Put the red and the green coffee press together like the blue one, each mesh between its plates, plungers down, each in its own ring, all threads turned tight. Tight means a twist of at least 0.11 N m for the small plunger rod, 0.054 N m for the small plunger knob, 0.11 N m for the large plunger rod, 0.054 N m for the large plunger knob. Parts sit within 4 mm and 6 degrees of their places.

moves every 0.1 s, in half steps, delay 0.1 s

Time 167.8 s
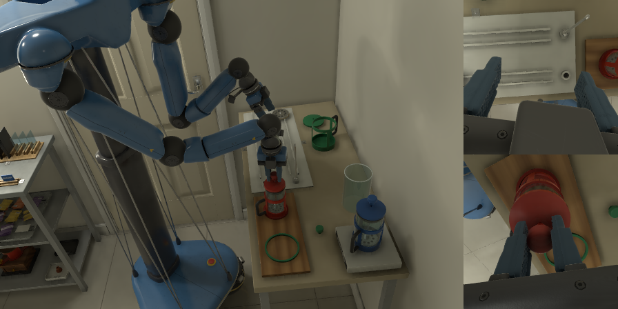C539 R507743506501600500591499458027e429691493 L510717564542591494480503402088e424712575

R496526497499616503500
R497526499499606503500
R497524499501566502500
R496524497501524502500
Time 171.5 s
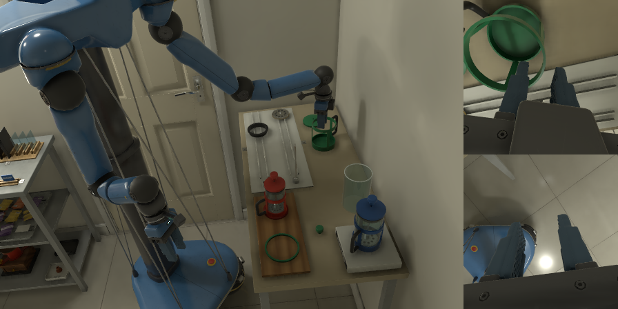C539 R428733424520596479456489411039e366712488 L565752591500600500460500408028e485693581

hold
hold
R500500500
hold
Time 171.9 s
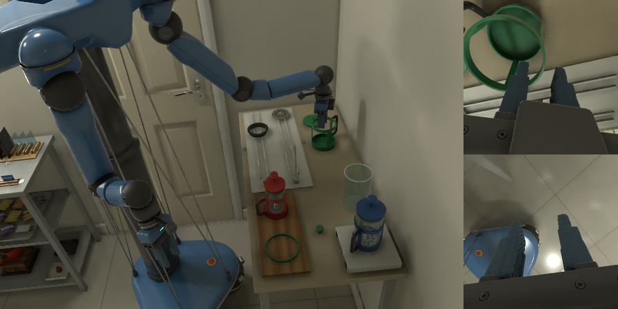C539 R426734423519596478452490413039e366713488 L565752591500600500460500408028e485693581

hold
hold
R497500499 L497500499
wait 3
L497522499
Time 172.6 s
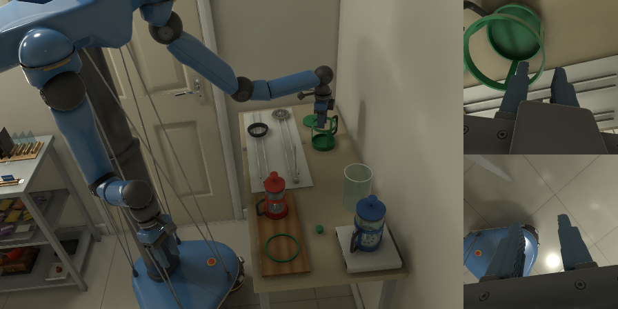C539 R426734422519596478452490413039e366712488 L564752591500600500460500408028e485693581

L496544497
L496548497
L499538498
L500522500
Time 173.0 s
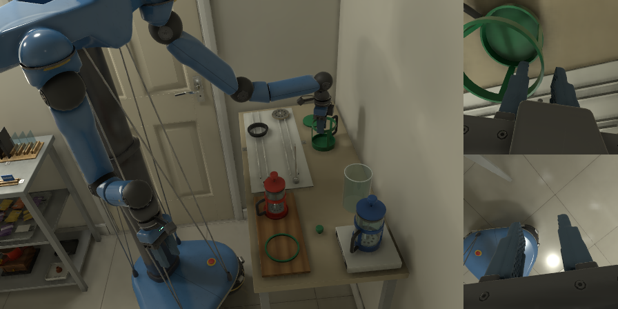C539 R426734422519596478452490413039e366713488 L564760590500600500460500408028e485693581

hold
hold
L498498501500500500471
hold
hold
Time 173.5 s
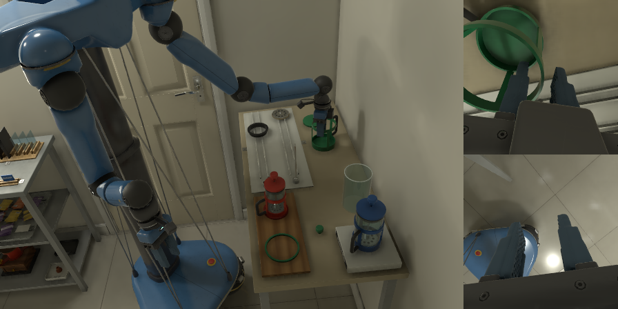C539 R426734422519596478452490413039e366712488 L564762590500600500460500408028e485693581

hold
hold
hold
L500496500
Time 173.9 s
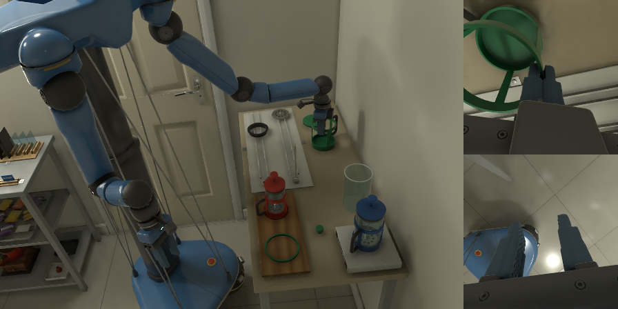C539 R426734422519596478452490413039e366713488 L564762590500600500460500408004e485693581

L500478500
L500458500
L500454500
L500462500
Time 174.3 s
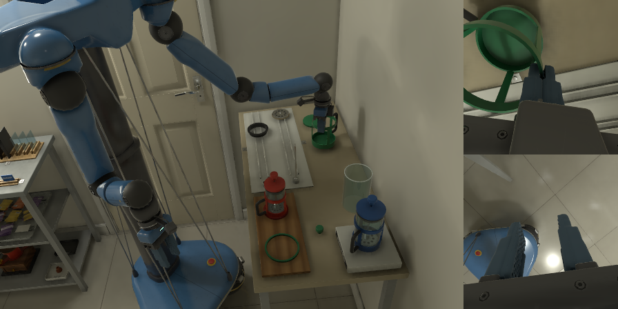C539 R426734422519596478452490413039e366713488 L564756590500600500460499408004e485693581

L500478500
L500492500
hold
hold
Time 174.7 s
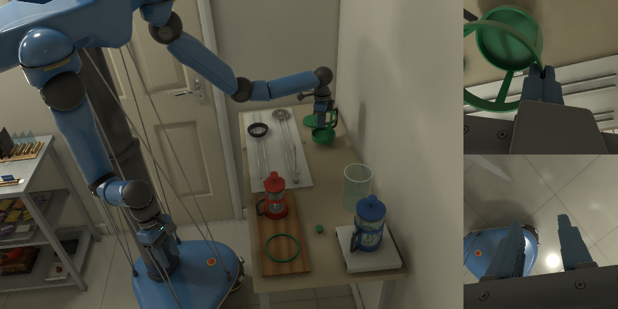C539 R426734422519596478452490413039e366713488 L564752590500600500460499408004e485693581

L492488480502518490500
L484476457504538482500
L475466436507552478500
L472458422507562478500
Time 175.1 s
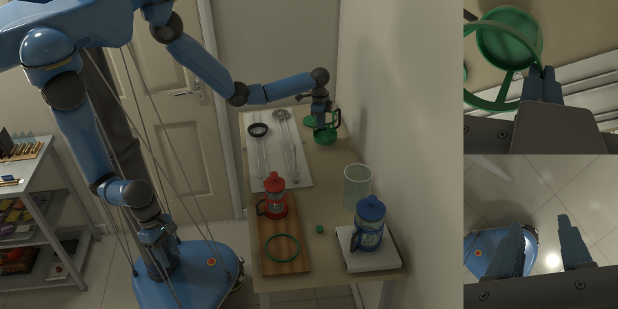C539 R426734423519596478452490413039e366713488 L562749584509600501443506418004e475700577

L469456415508568480500
L467454411509570482500
L466456409509570482500
L465456408509572484500
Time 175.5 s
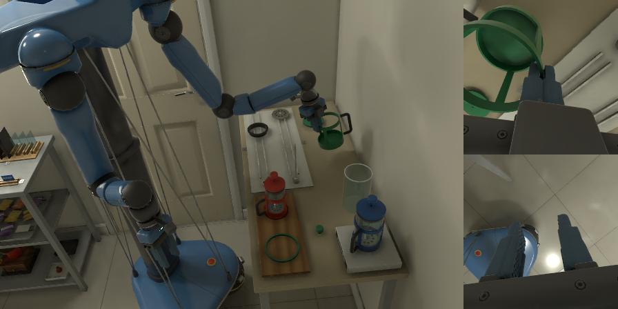C539 R426734422519596478452490413039e366712488 L555739565524597498412521458004e463706571

L461458405512572485500
L460462403513572486500
L459466402512572489500
L458470400513570491500
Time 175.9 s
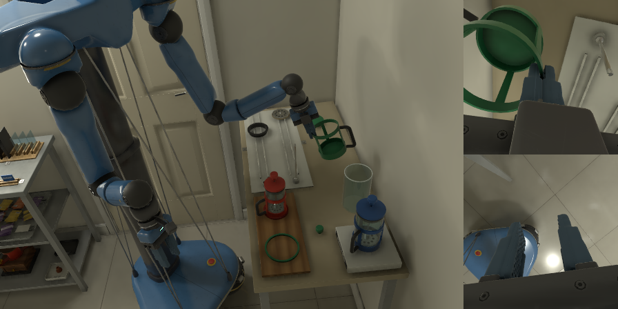C539 R426734422519596478452490413039e366713488 L546731543532594492406533513004e457708567

L458478400514570493500
L458484398515572494500
L456492399514572497500
L455500402515572499500
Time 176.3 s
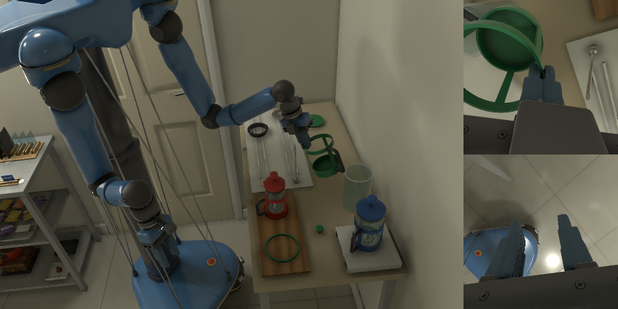C539 R426734422519596478452490413039e366712488 L537726521530594486430532564004e456707560

L455510402516572501500
L454520404516572501500
L456532408517572502500
L458542411518570504500
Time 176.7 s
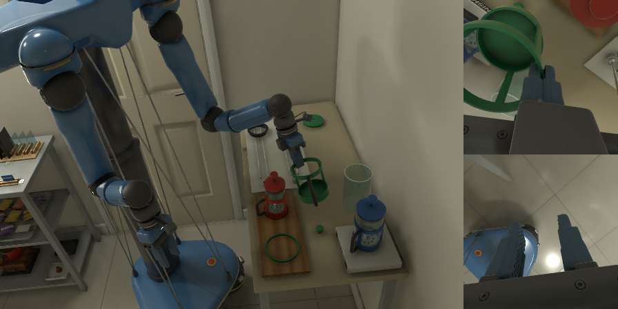C539 R426734422519596478452490413039e366713488 L527730499520597484475520595004e457705552

L460552415519570506500
L461562421518570509500
L464566431516566509500
L469564442515558510500
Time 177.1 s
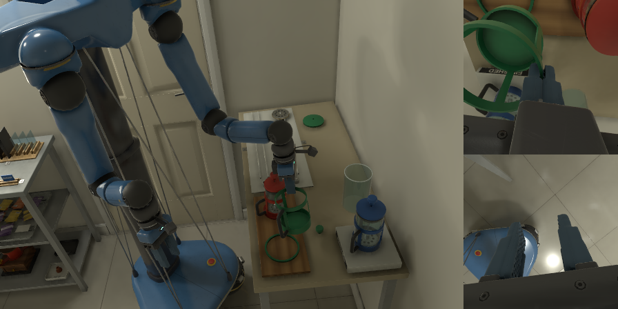C539 R426734422519596478452490413039e366713488 L518743481507599492527505596004e460700541

L478552458512544510500
L483536473508530507500
L492518489504516503500
L497504499
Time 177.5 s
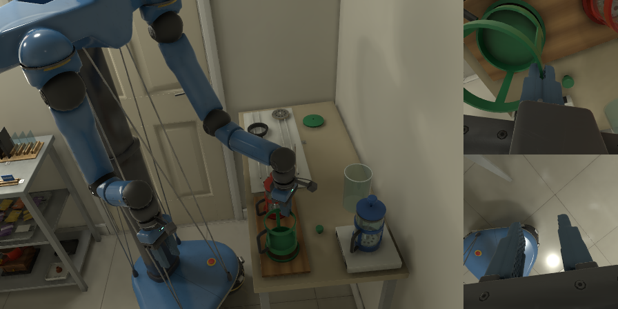C539 R426734422519596478452490413039e366712488 L513753472500600500555500584004e462696534

hold
hold
L503504501495500496500
L504510503492500493500
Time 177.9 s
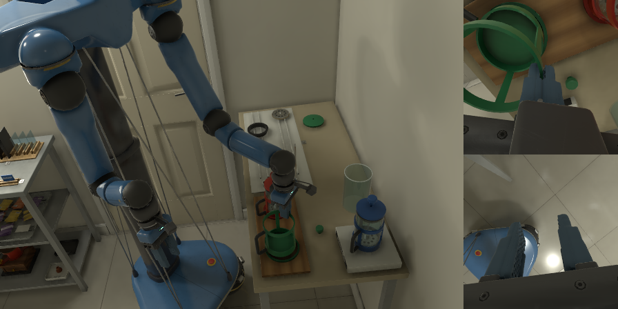C539 R426734422519596478452490413039e366712488 L513753472501600499555500583004e462696535

L502514504494500494500
L501514502
L496510502
L495504503
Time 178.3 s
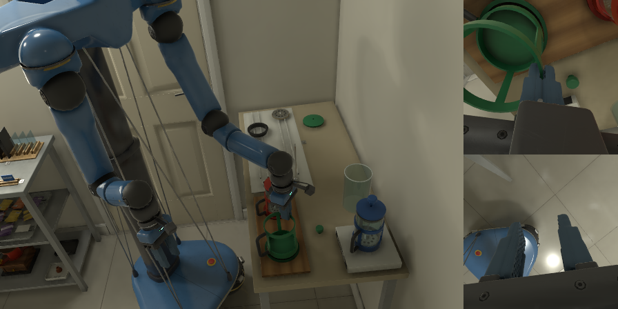C539 R426734422519596478452490413039e366712488 L514757473505600497556500583004e460698536

L498504501499500503500
L502506499503500505500
L505504497504500507500
L506502494504500507500
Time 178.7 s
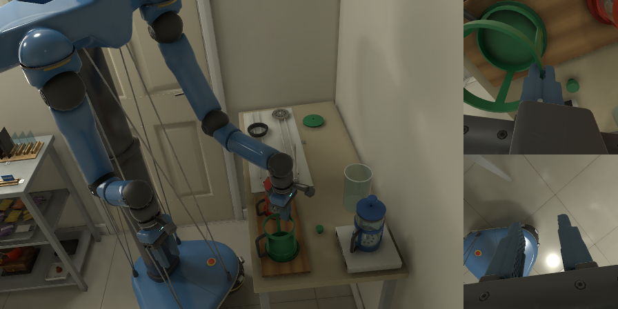C539 R426734422519596478452490413039e366712488 L514758473502600498556501583004e462696535

L504502495
L502502499
hold
hold
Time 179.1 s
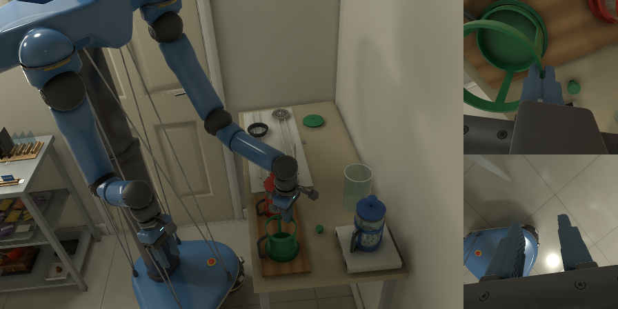C539 R426734422519596478452490413039e366712488 L515759472500600499556501583004e463695534

hold
hold
L500502500501500502516
hold
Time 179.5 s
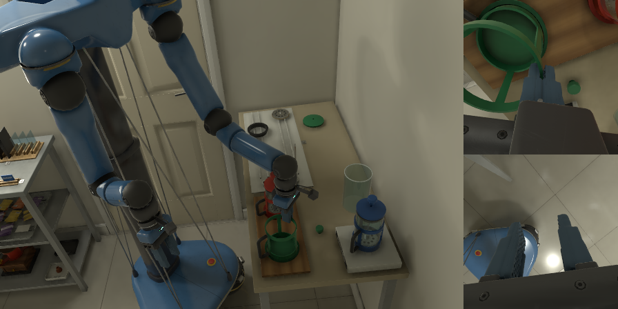C539 R426734422519596478452490413039e366712488 L515759472500600499555501583004e463695533

hold
hold
hold
hold
